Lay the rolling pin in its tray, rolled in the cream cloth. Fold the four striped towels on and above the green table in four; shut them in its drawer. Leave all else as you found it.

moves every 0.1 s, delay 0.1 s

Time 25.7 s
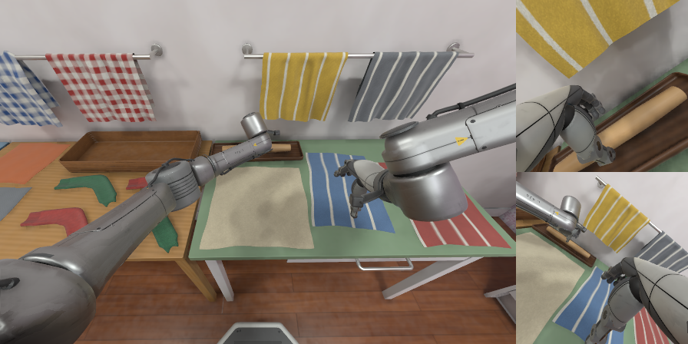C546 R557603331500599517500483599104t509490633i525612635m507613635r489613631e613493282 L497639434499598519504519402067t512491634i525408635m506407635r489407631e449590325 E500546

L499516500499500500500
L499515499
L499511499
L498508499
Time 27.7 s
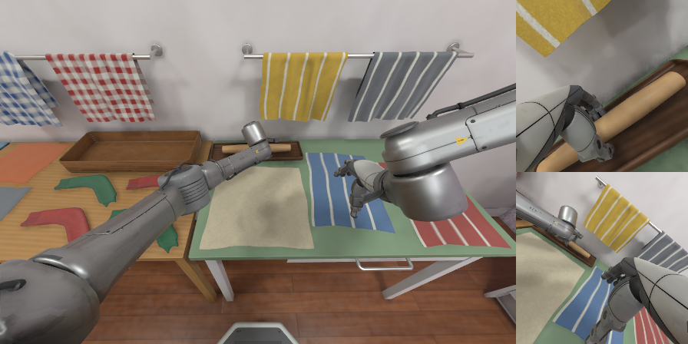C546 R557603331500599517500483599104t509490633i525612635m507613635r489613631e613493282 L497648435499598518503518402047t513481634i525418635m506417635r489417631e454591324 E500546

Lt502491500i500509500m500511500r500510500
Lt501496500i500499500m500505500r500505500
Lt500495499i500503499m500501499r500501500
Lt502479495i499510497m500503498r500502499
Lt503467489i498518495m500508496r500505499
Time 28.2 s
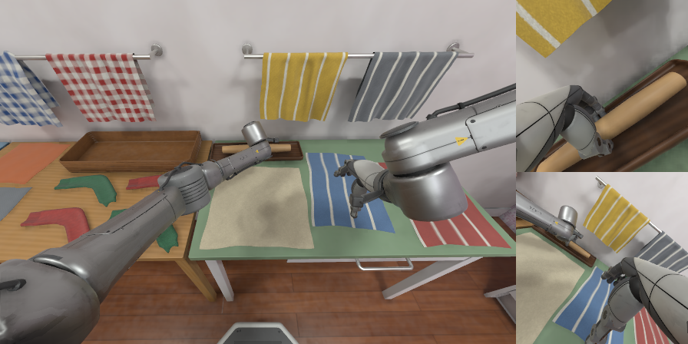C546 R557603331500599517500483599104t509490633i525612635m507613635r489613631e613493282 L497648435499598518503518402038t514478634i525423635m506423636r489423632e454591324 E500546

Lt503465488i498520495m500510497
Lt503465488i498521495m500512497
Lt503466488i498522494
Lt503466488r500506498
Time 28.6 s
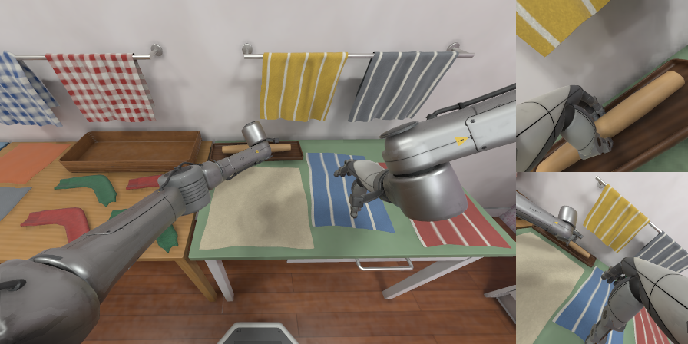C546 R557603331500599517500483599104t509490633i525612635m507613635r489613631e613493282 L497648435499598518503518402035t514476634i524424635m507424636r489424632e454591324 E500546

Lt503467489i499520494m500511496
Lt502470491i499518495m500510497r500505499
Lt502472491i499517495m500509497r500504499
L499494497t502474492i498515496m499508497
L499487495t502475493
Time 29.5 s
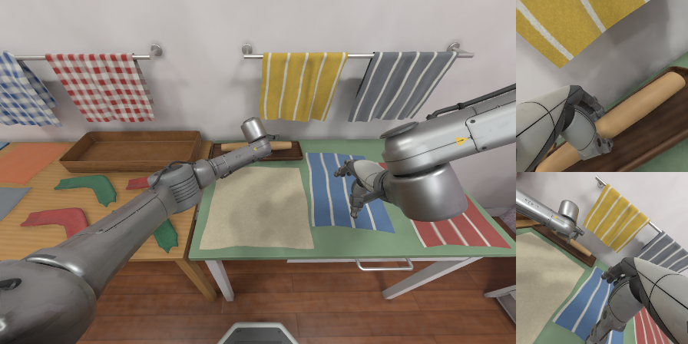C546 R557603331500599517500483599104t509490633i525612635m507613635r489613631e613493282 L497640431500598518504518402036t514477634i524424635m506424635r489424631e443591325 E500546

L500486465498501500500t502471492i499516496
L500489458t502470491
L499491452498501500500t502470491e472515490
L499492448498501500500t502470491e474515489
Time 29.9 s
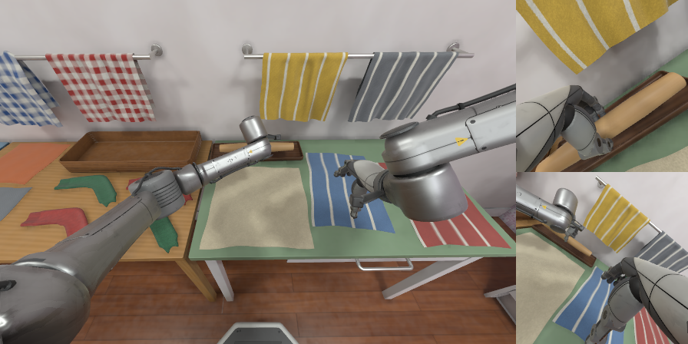C546 R557603331500599517500483599104t509490633i525612635m507613635r489613631e614493282 L497634417500599517503517401036t514476634i525424635m506424635r489424631e431598321 E500546

L499494447t502471491e478516488
L500496447498501500500t502471492e482517487
L500498447497501500500t502471492e485516487
L500499448t502471492e488515487
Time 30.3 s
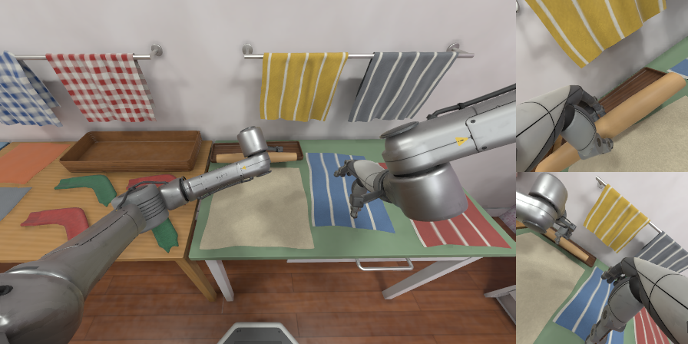C546 R557603332500599517500483599104t509490633i525612635m507613635r489613631e614493282 L497632396500599515502515401036t514476634i525424635m506424635r489424631e422605315 E500546

L500501449497501500500t502471492
L500503448t502471492
L500505447497501501500t502471492
L500507448497500501500t502471492e495517484
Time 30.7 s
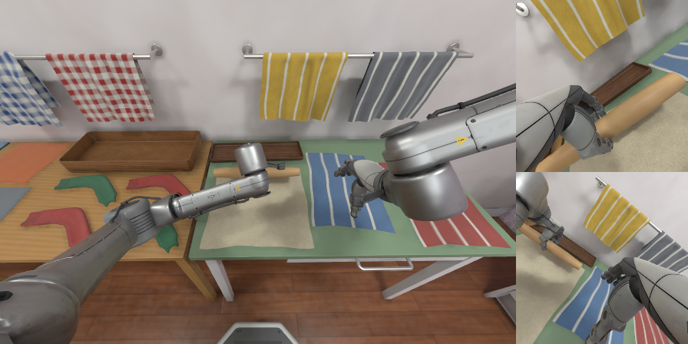C546 R557603332500599517500483599104t509490633i525612635m507613635r489613631e614493282 L497634375501599513501513401036t514476634i525424635m506424635r489424631e418612308 E500546

L501509452497500500500t502471492e496515484
L501512456497501500500t502472492e496515484
L500515464t502472492e497514485
L500518473t501472492e497513486
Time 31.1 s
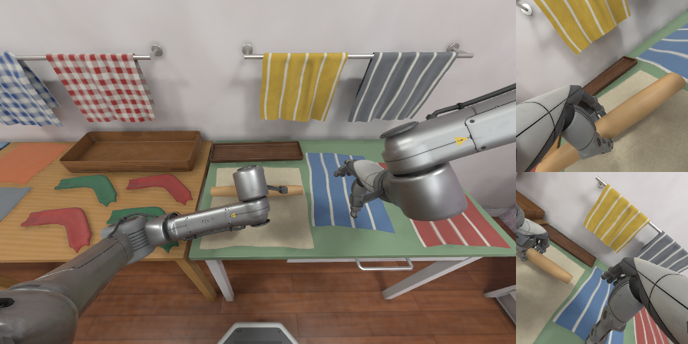C546 R557603332500599517500483599104t509490633i525612635m507613635r489613631e614493282 L498638357501600510500510400036t514476634i525424635m506424635r489424631e416619302 E500546

L500518482t501472492i498515496m500508498e498510488
L500518488499500500500t501472492e498508490
L499514493t501472492
Lt501472492
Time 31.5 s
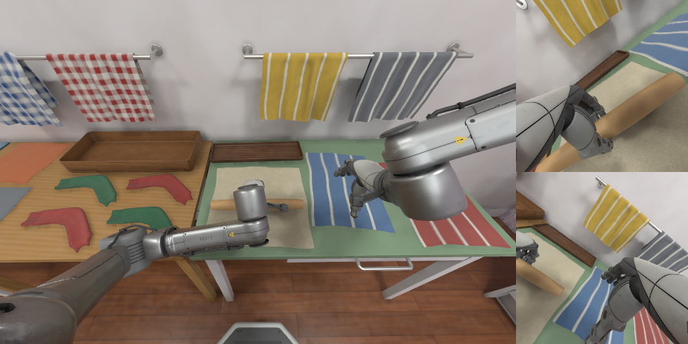C546 R557603332500599517500483599104t509490633i525612635m507613635r489613631e614493282 L498646350500600509500509400036t514476634i524424635m506424635r489424631e415623297 E500546

Lt501472492
Lt501472492
Lt501472492
Lt501472492
Lt501472492i499515496
L500499500t501472492
Lt501472492
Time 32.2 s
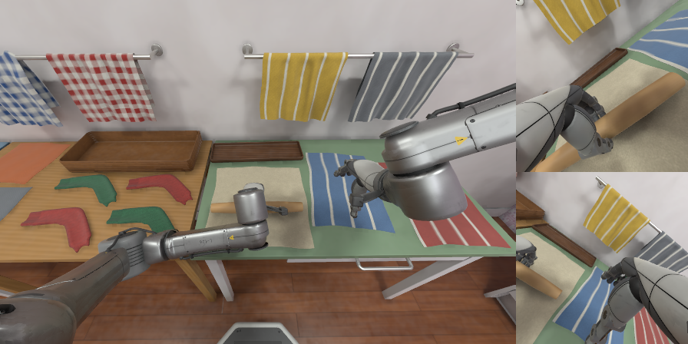C546 R557603332500599517500483599104t509490633i525612635m507613635r489613631e614493282 L498647350500600509500509400036t514476634i525424635m506424635r489424631e415623297 E500546

Lt501472492
Lt501472492
Lt501473492
Lt501473492
L500500499t501473492
L500501499t501472492
L500502499t501472492
L501502499t501472492
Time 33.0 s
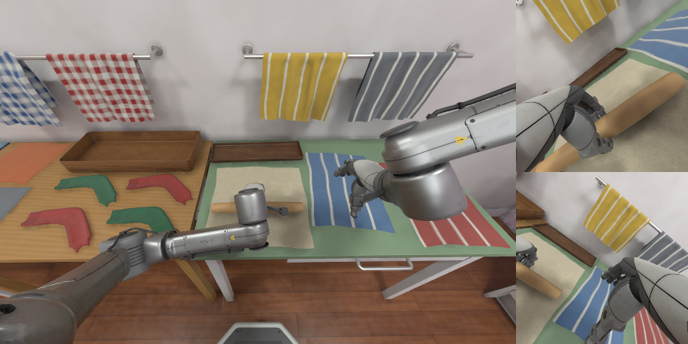C546 R557603332500599517500483599104t509490633i525612635m507613635r489613631e614493282 L498648350500600509500509400036t514476634i525424635m506424635r489424631e415623297 E500546

L501503499t501472492
L501502499t501472492
Lt500472492
Lt500472492
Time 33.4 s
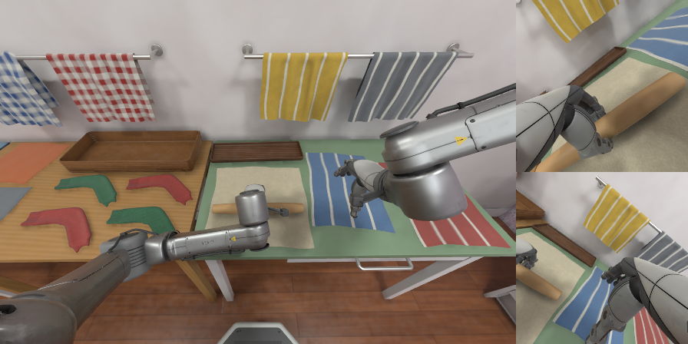C546 R557603332500599517500483599104t509490633i525612635m507613635r489613631e614493282 L499649350500600509500509400036t514476634i525424635m506424635r489424631e416623297 E500546

Lt500472492
Lt500472492
Lt500472492
Lt500472492
Lt500472492
Lt500472492
L499500499t500479494i499512497m500506498r500502500
Lt500493498i500504499m500502499r500501500
Lt500501500i500499500m500499500r500499500
hold
Li500499500m500499500r500499500
Lt500499500i500499500m500499500r500498500
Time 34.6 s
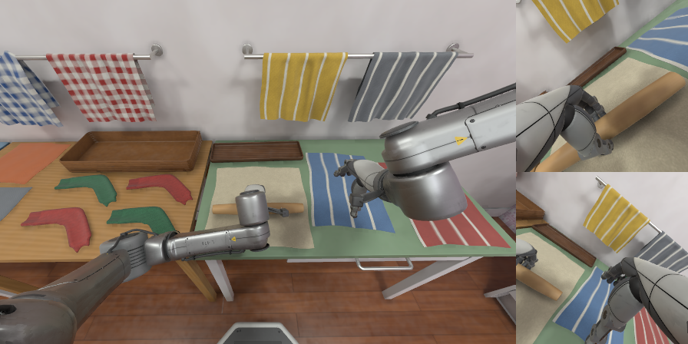C546 R557603332500599517500483599104t509490633i525612635m507613635r489613631e614493282 L499649350500600509500509400040t514479634i525423635m506423635r489423631e416623297 E500546

Lt500502500i500497500m500497500r500496500
Lt499506500i500494500m500494500r500493500
Lt499508500i500491500m500491500r500491500
Lt499509500i500489500m500489500r500489500
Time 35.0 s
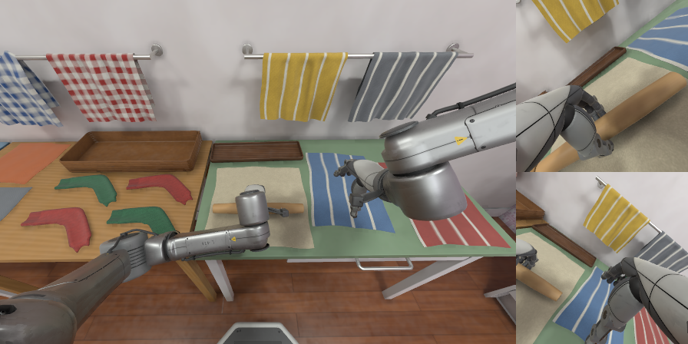C546 R557603332500599517500483599104t509490633i525612635m507613635r489613631e614493282 L499650350500600509500509400048t513482634i525418635m506418635r489417631e416623297 E500546

Lr500493500
Li500496500
Lt500501500r500499500
hold
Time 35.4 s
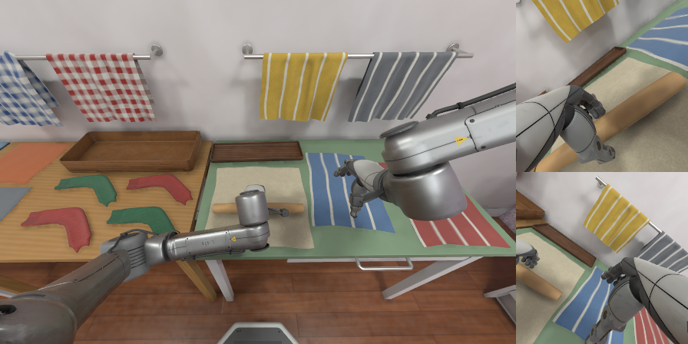C546 R557603332500599517500483599104t509490633i525612635m507613635r489613631e614493282 L499650350500600509500509400064t512490634i525409635m506409635r489409631e416623297 E500546

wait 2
L499493499
L499486499499500500500
L498478498
L496474498499500501500t500498500i500502500m500502500r500502500e501490511
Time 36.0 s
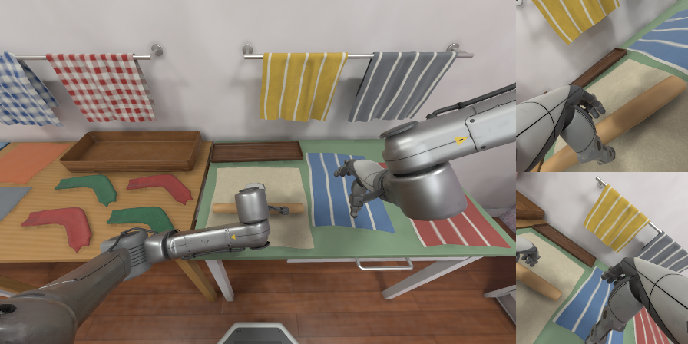C546 R557603332500599517500483599104t509490633i525612635m507613635r489613631e614493282 L498645350500600508500508400064t512490634i525409635m506409635r489409631e416622298 E500546

L493475498499501501500t500497500m500501500
L488480498498500500500t501490500i500505500m500503500r500505500
L481485496498500500500t500498500i500502500r500502500
L475487495498500500500t501497500i500505500m500505500r500505500
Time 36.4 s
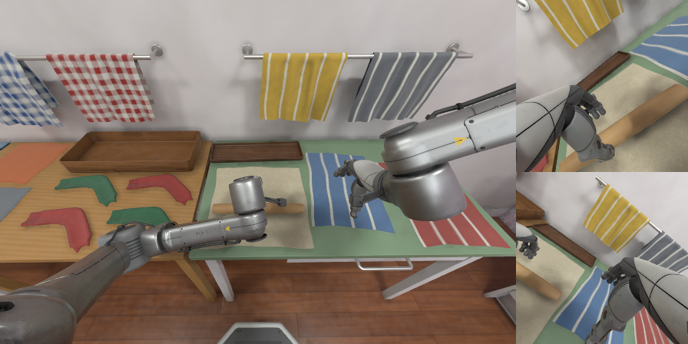C546 R557603332500599517500483599104t509490633i525612635m507613635r489613631e613493282 L494637349500600506500506400055t513483634i525413635m506411635r489412631e413620300 E500546

L467489493498500500500t500497500i500505500m500505500r500505500
L462492492498500500500i500505500m500505500e467495490
L460494492498500500500t501496500i500505500m500505500r500505500e464494487
L462496492t501496500i500505500m500505500r500505500e466494485
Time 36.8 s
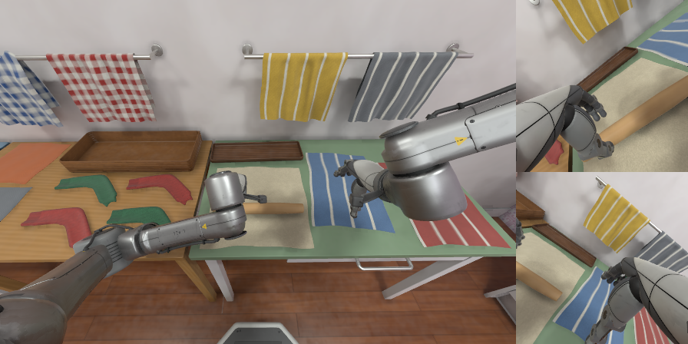C546 R557603332500599517500483599104t509490633i525612635m507613635r489613631e614493282 L480633347500600503499503400046t513480634i525418635m506417635r489418631e401618296 E500546

L469497493499500501500t501496500m500504500
L477499495499500501500t500493499i500504499m500502499
L488499497t500501500i500501500m500501500
Lt500501500i500499500
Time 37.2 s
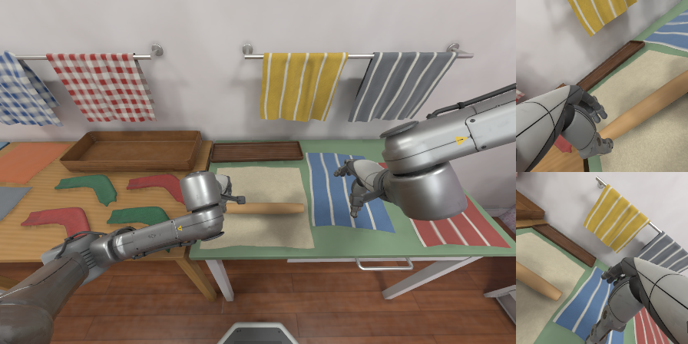C546 R557603332500599517500483599104t509490633i525612635m507613635r489613631e614493282 L470633345500600502499502400036t514475634i525423635m506421635r489422631e392616291 E500546

Lt500502500
hold
L499499499
L499499499
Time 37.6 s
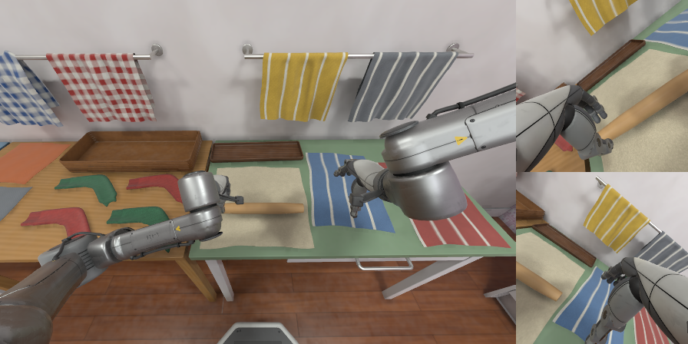C546 R557603332500599517500483599104t509490633i525612635m507613635r489613631e614493282 L470633345500600502499502400039t514477634i525422635m506421635r489422631e392616291 E500546

B496500500
B483500500
B467500501
B457500501
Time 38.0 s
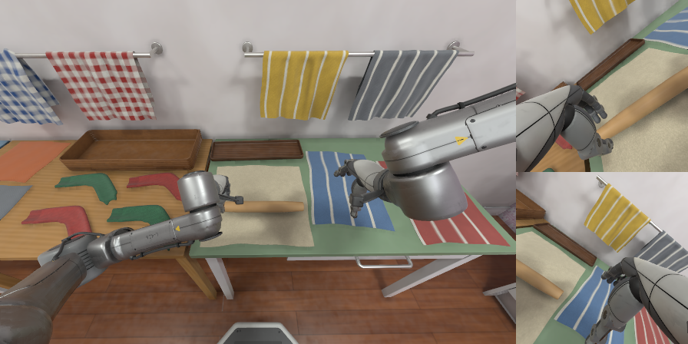C546 R557603331500599516500484599104t509490633i525612635m507613635r489613631e614493279 L470633343500600501499501400039t514477634i525422635m506421635r489422631e392616288 E500546

B457500501
B467500500
B484500500
hold
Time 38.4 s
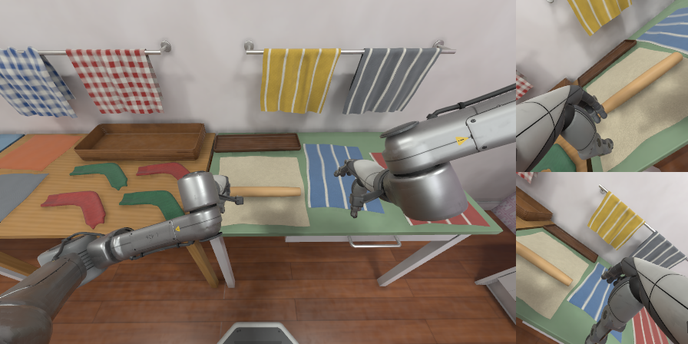C545 R557602333500598518500482598104t509490633i525612635m507613635r489613631e614494286 L470632346500600503499503400039t514477634i525422635m506421635r489422631e392617294 E500546

hold
hold
hold
hold
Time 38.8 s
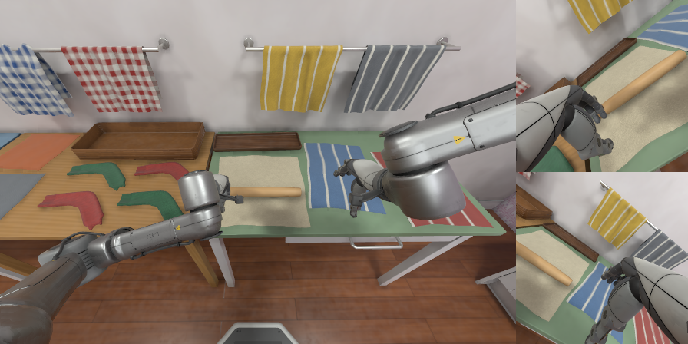C546 R557603332500599517500483599104t509490633i525612635m507613635r489613631e614493281 L470633344500600502499502400039t514477634i525422635m506421635r489422631e392616290 E500546

hold
hold
hold
hold
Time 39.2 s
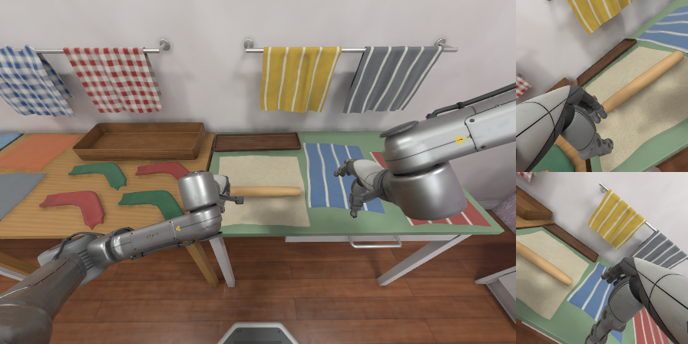C546 R557603332500599517500483599104t509490633i525612635m507613635r489613631e614493282 L470633345500600502499502400039t514477634i525422635m506421635r489422631e392616291 E500546

hold
hold
R501501496498503502500
R504504492496507506500
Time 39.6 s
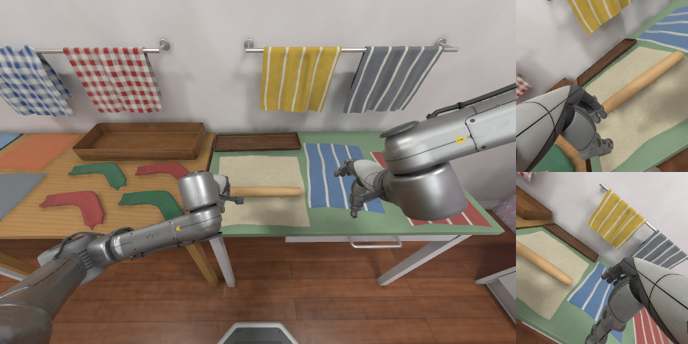C546 R557603332499599516501484599104t509490633i525612635m507613635r489613631e614493282 L470633345500600502499502400039t514477634i525422635m506421635r489422631e392616291 E500546

R507507486492512510500e510503493
R509509480489518515500e512504489
R508510475486524520500e516505486
R507511471484530524500e521509483
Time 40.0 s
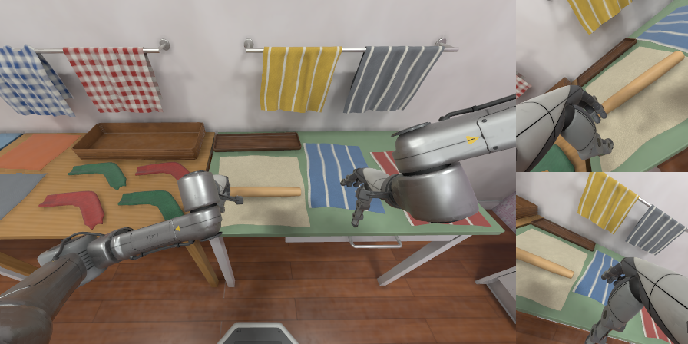C546 R560607324481598504527501596104t509490633i525612635m507613635r489613631e620495278 L470633345500600502499502400039t514477634i525422635m506421635r489422631e392616291 E500546

R504510468481535529500e523511479
R500508467479541533500e526513475
R495503470477548537500e528516472
R491498475476554541500e529520469
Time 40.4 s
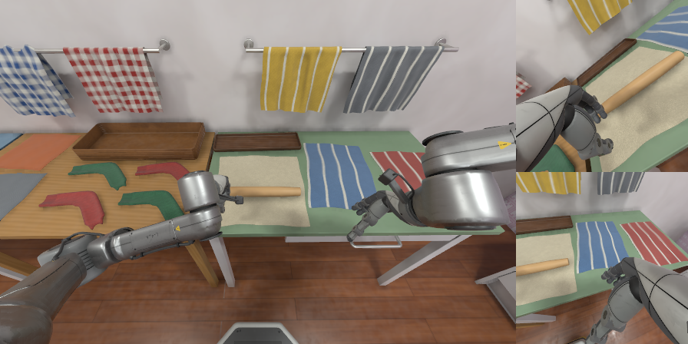C546 R558610311440580502563546562104t509490633i525612635m507613635r489613631e630501267 L470633345500600502499502400039t514477634i525422635m506421635r489422631e392616291 E500546

R489493482474559544500e529524465
R490489491472564547500e529528462
R494486502470569550500e529533460
R503485512467572552500e526537458
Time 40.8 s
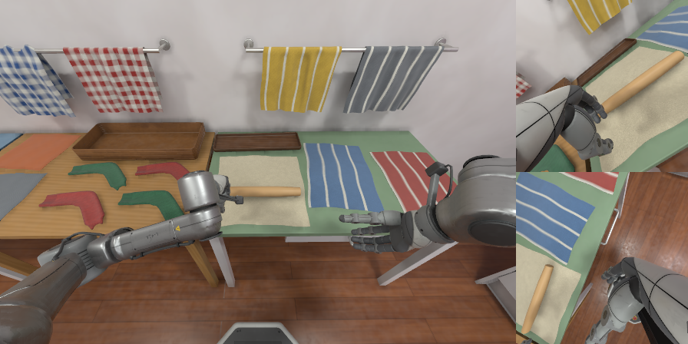C546 R554604309421539547535592482104t509490633i525612635m506613635r489613631e642512252 L470633345500600502499502400039t514477634i525422635m506421635r489422631e392616291 E500546

R514487519465574554500e524541456
R526494522463576555500e521546454
R537504521461576557500
R546517516459576558500
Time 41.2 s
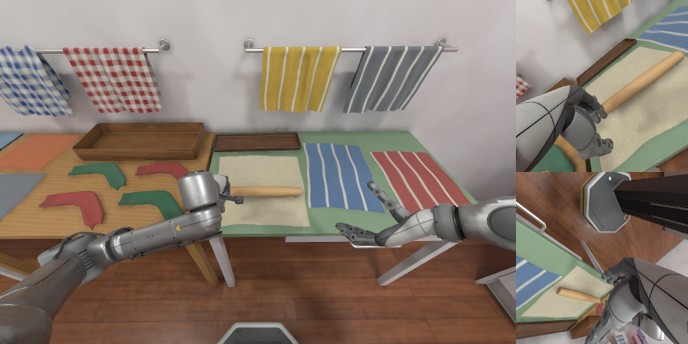C546 R565602320475535590428556459104t509490633i525612635m506613635r489613631e650529235 L470632345500600502499502400039t514477634i525422635m506421635r489422631e392616291 E500546

R551529510459574558500
R546529512472565551500
R533520520488553539500e500567476
R519512526498543530500e497568492
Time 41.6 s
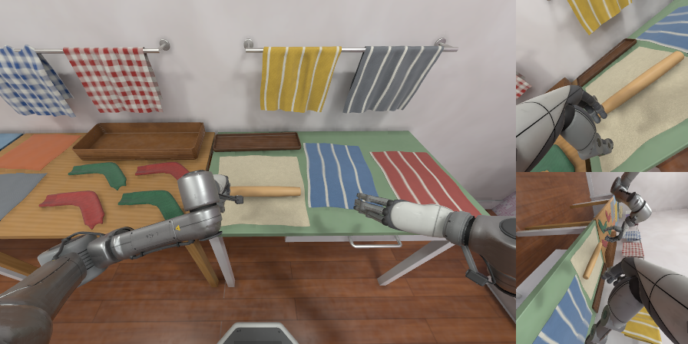C546 R585614326515568571407485534104t509490633i525612635m506613635r489613631e652553220 L470632345500600502499502400039t514477634i525422635m506421635r489422631e392616292 E500546

R508512527500538527500e494568505
R499514524500533527500e491566511
R490514521499529526500e488562518
R483514518498525525500e485557525
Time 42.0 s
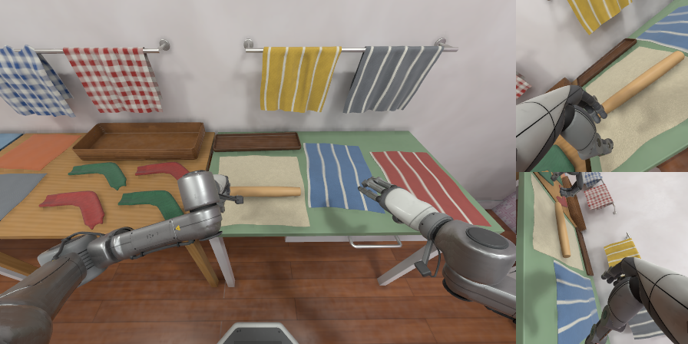C546 R587620336519577561445457572104t509490633i525612635m506613635r489613631e649579223 L470633345499600502499502400039t514477634i525422635m506421635r489422631e392616291 E500546

R477512516498521523500e484551529
R473511515498517521500e483544531
R472509513497514518500e483537531
R472507510497511515500e483530530
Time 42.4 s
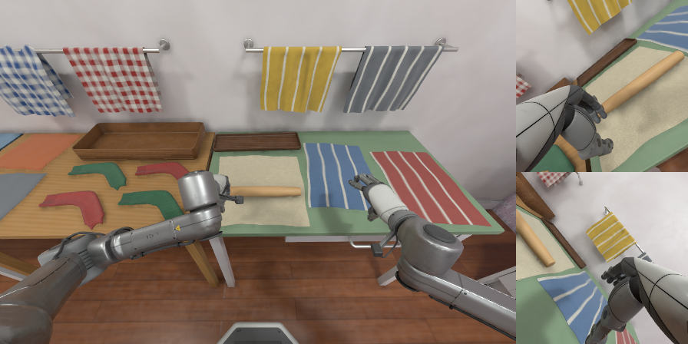C546 R576626342510584554481448583104t509490633i525612635m506613635r489613631e642597235 L470633345499600502499502400039t514477634i525422635m506421635r489422631e392616291 E500546

R474505507497509513500e485524527
R477503505498507510500e487519523
R481502503498505508500e490513519
R486501502499503505500e493508514
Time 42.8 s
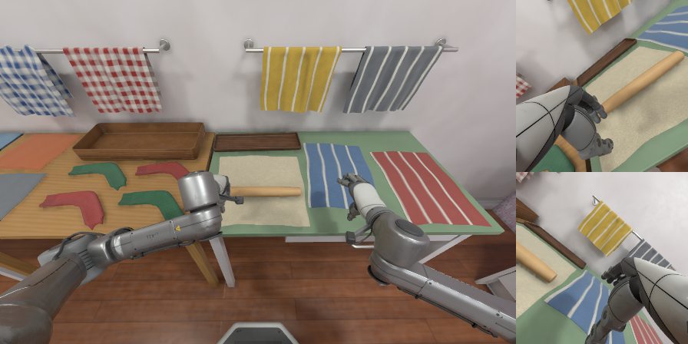C546 R567628345502586550498450586104t509490633i525612635m506613635r489613631e637606244 L470633345499600502499502400039t514477634i525422635m506421635r489422631e392616291 E500546

R492500500500501503500
R497499499
R499499499500500500500
hold
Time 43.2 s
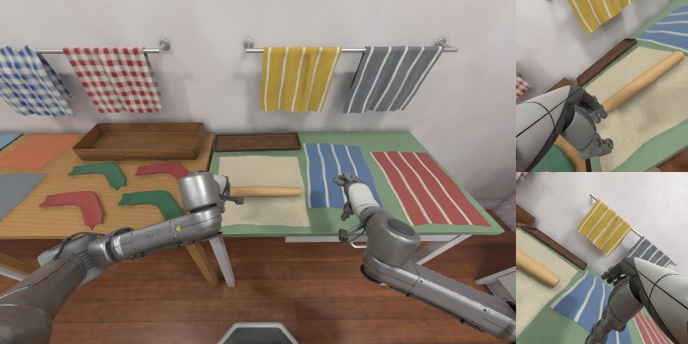C546 R565628345500586550501450586104t509490633i525612635m506613635r489613631e636607246 L470633345500600502499502400039t514477634i525422635m506421635r489422631e392616291 E500546

hold
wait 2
R499498499
R498498499
hold
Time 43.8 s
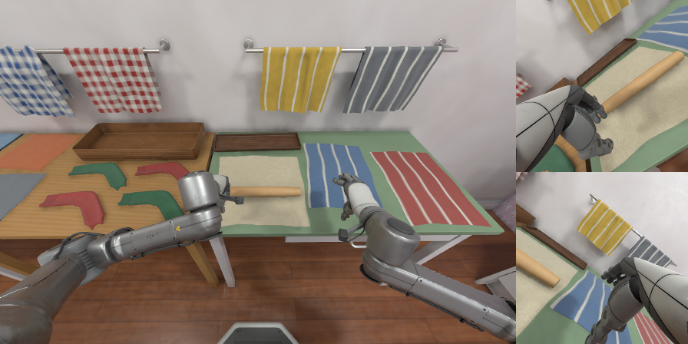C546 R565628345500587550500450587104t509490633i525612635m506613635r489613631e635607246 L470633345500600502499502400039t514477634i525422635m506421635r489422631e392616291 E500546

hold
R499499499
R496499499499500500500t501503501i500496501m500496500r500496500
R493499499498500500500t501507501i500493501m500493500r500493500
R488499499497500500500t502510501i500491500m500490500r500490500
